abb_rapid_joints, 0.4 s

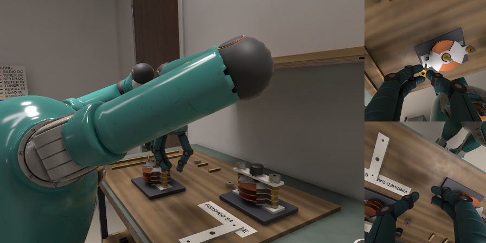R joints 133 72 -76 133 116 -87 -29, 341 -124 127, 0 0 -100, -49 87 0, 23, tips 0 -21 145, 12 19 146, -12 20 147. L joints 122 57 -59 126 -68 101 -14, 352 82 142, 3 3 -100, -41 -91 -4, 2, tips 0 9 145, 12 -12 148, -12 -7 146. Torso joints 381. Base. Camera 40 -736 346, 47 87 -15, 87 -48 -4
T_ROB_R: MoveAbsJ [132.8,71.6,-76.4,133.1,116.5,-86.8,-29.1], vmax, fine, tool0;
T_ROB_R: g_MoveTo 23.3;
T_ROB_R: Set_thumb [0.0,-20.6,145.2];
T_ROB_R: Set_index [11.5,19.5,146.4];
T_ROB_R: Set_middle [-11.5,20.1,146.5];
T_ROB_L: MoveAbsJ [121.7,57.0,-58.9,126.1,-67.9,101.0,-14.4], vmax, fine, tool0;
T_ROB_L: g_MoveTo 1.9;
T_ROB_L: Set_thumb [0.0,9.5,145.1];
T_ROB_L: Set_index [11.5,-12.3,147.5];
T_ROB_L: Set_middle [-11.5,-6.8,146.1];
Set_torso [380.9];
Set_base [0.0,0.0,0.0];

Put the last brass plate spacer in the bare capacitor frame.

T_ROB_R: Set_thumb [0.0,-20.4,145.2];
T_ROB_R: Set_index [11.5,20.3,146.6];
T_ROB_R: Set_middle [-11.5,20.0,146.5];
T_ROB_L: MoveAbsJ [121.0,56.8,-59.2,126.8,-68.4,100.5,-14.1], vmax, fine, tool0;
T_ROB_L: g_MoveTo 0.0;
T_ROB_L: Set_thumb [0.0,0.9,142.1];
T_ROB_L: Set_index [11.5,-3.3,144.4];
T_ROB_L: Set_middle [-11.5,-4.7,145.0];
